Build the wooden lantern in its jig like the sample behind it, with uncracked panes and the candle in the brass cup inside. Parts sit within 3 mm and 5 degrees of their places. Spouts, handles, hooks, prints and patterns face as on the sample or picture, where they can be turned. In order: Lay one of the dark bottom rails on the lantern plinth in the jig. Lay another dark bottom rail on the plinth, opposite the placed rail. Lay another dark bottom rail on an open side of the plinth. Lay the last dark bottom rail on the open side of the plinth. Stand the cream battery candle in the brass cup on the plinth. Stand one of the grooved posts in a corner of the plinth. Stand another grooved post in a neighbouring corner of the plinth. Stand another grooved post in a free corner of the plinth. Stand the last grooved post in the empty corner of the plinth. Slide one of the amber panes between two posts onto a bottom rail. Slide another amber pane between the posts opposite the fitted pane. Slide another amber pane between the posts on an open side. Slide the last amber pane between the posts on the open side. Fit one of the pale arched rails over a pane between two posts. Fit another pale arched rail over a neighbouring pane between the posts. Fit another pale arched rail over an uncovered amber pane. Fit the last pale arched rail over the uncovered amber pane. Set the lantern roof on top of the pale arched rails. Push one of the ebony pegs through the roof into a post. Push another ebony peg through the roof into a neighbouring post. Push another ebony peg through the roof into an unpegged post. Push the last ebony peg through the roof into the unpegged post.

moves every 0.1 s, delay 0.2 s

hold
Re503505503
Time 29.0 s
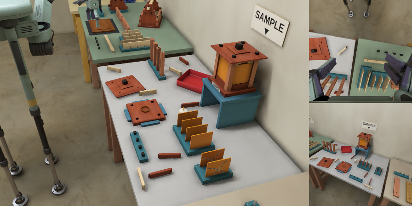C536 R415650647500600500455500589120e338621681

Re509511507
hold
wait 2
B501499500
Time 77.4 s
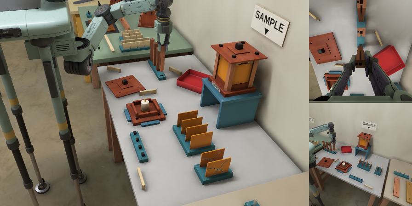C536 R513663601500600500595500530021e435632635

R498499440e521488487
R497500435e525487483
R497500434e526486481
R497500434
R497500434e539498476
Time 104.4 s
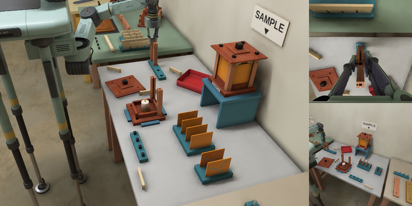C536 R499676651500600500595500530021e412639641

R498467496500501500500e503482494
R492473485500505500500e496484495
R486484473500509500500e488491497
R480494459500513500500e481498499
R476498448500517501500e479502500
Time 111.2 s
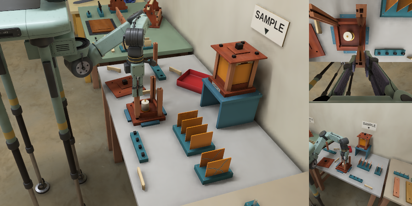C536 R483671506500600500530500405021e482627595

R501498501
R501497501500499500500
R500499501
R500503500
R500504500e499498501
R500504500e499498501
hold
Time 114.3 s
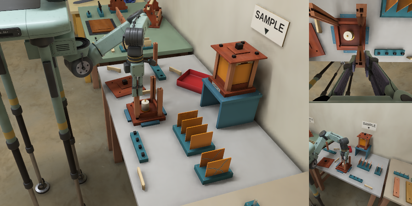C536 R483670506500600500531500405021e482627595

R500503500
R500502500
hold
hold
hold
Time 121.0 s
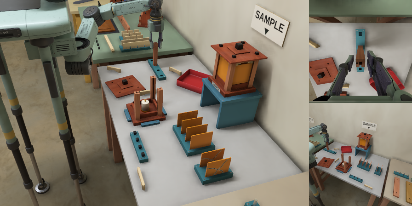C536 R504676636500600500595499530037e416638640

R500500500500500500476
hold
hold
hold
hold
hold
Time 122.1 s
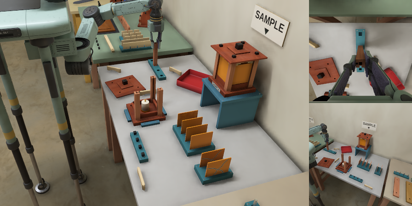C536 R504676636501600500595499530021e416638640

hold
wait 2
R500493500
R500484500
R500473499
R499467496500498500500e504481493
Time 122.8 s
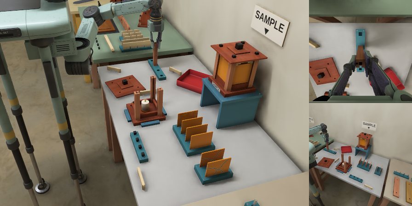C536 R504674636501600500595499530020e416637640

R496472486500494500500
R492482473500489501500
R488493460500482501500e491486495
R485498449500477500500e488483493
R483500443499475500500e488482492
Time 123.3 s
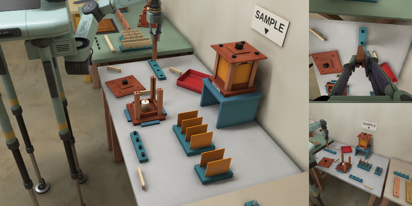C536 R501662627500600501591500541020e415628637

R483500443499475500500e497492496
R483500441499474500500e504498499
R483501442499474500500e509498499
R483500440499474500500e515498498
R483500440498474500500e521499497
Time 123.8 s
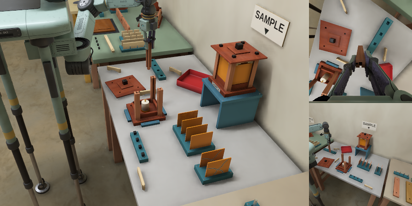C536 R493662597501600501562498578020e414623634

R483500440498474500500e526498496
R483500440499473500500e535501495
R483500440499473501500e544503492
R483501441499474501500e545499487
R483501441499475500500e548497482
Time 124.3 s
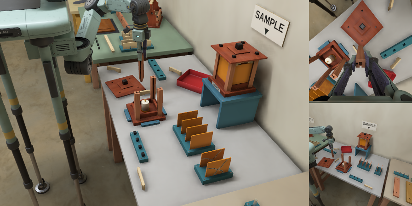C536 R484662565501600501518498598020e430622631

R484502443499475500500e552500478
R487503453499479500500e548503478
R490504465498485500500e537505481
R494503479498491500500e524507488
R497502491499496500500e514507494
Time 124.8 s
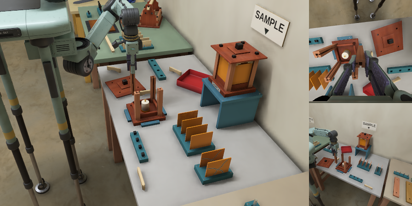C536 R476663536501600501475499597020e454621620

R500501497e507505498
R500500499e503502499
hold
hold
R500503500
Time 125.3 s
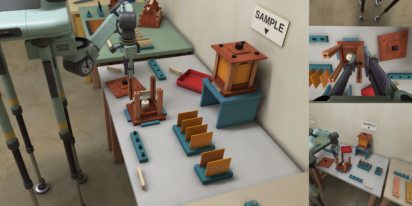C536 R475664532501600500469500595020e458623619

R500506501
R500508501
R500508500
R501506500
R502504500
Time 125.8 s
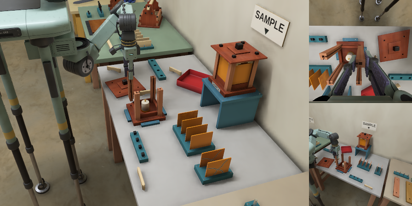C536 R475667533501600500470500595020e458624620

R502504499
R501504498
R501504498
R500503498
R500502499
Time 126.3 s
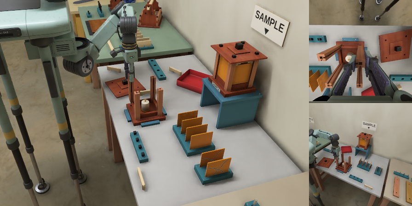C536 R475669532500600500470500595020e459625619

hold
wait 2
R500501499
R501502499
R501502500
R500503500
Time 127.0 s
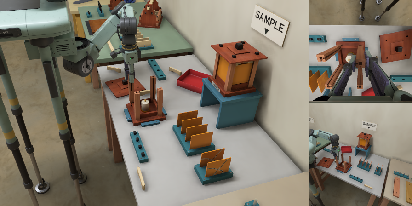C536 R475670532500600500470500595020e460625619

R500503500
R500503500
hold
hold
hold
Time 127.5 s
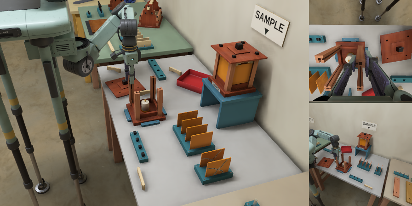C536 R475671532500600500470500595020e460625619

R500504500
R500509500
R500513500
R501517499
R501521499
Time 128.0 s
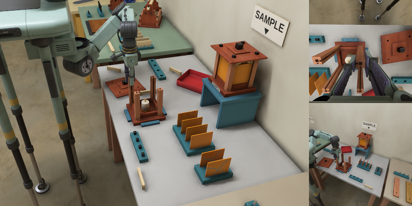C536 R475673532501600500469500595020e460626620

R501522500
R500520501
R500515501
R500509501
R500506500
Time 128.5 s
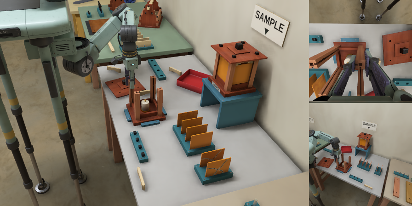C536 R476678531501600500469500595021e461628620

R500505500
hold
hold
R500503500
R500502500500500501512
R500501500
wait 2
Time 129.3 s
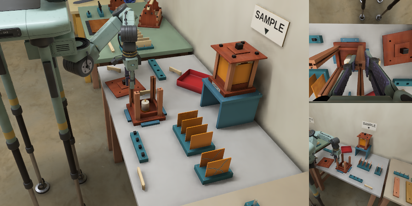C536 R476678531500600500469500595026e461628620

hold
hold
R500492500
R500483500
R500473500
R501468500
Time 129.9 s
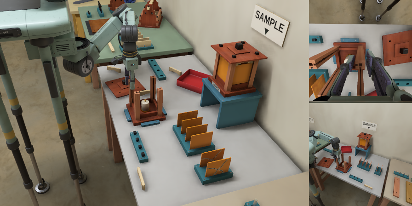C536 R476675531500600500469500595033e461627619

R506477497
R514489492501500500486
R529496483e526504480
R542499476e535508473
R551501471
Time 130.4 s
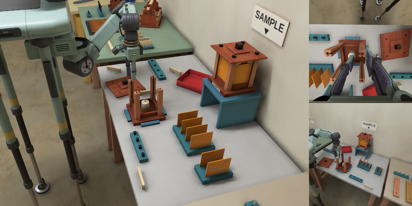C536 R480664529500600501469499595032e465624614

R555501468
R557501467
R558501468499500499500
R557502468
R555505468e521504457
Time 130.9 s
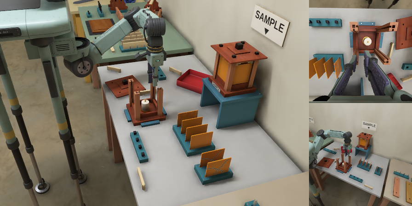C536 R508664513499600501469499595019e482625593

R554515469e519508458
R548526473e517515464
R536536480e515520475
R522539488e510520490
R510531495
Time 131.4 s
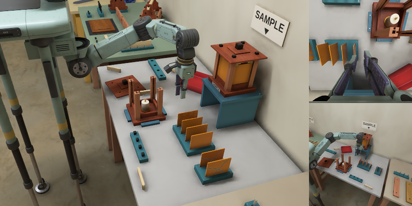C536 R536672497499600500469499595019e493632573

R503520499
R500509501
R500503500
hold
hold
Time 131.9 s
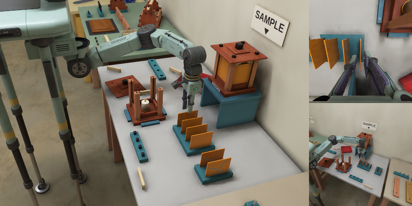C536 R540684496500600500469500595019e495636573

R500505500500501500500
R500511500
R500516500
R500517500
R500515501
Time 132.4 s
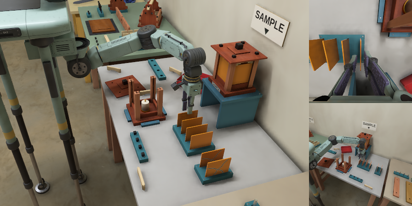C536 R540687495500600500470500595019e495639573

R500511500e500502502
R500505500
hold
hold
R500500500500500500481
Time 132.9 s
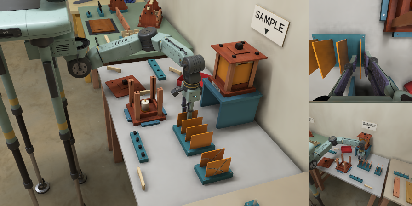C536 R540693496500600500470500595019e496640574

hold
hold
hold
hold
hold
hold
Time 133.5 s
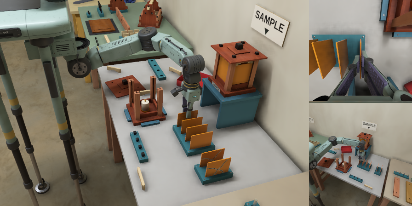C536 R540693496500600500470500595002e496640574

hold
hold
hold
R500493500
R500484500
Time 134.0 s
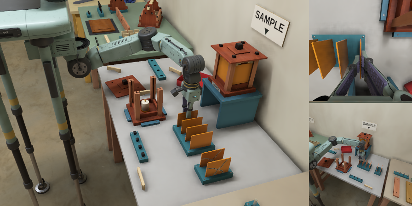C536 R540693496500600500470500595002e496640574

R500471500
R500460500
R499452500e493476491
R497448501e491473491
R491446508e489474499
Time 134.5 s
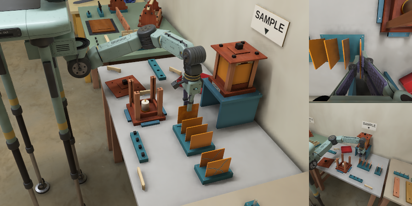C536 R540678496500600500470500595002e494633571

R482447515e487475508
R469455524e483477523
R459464532e479480536
R455478536e478487542
R453490537e477494545
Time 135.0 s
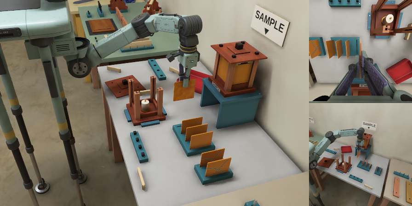C536 R529652503501600500470500595002e485620580

R452497538500499501500e475499546
R452500538e474502545
R453502537e474505541
R455504536501499502500e474507538
R462506531e477508532
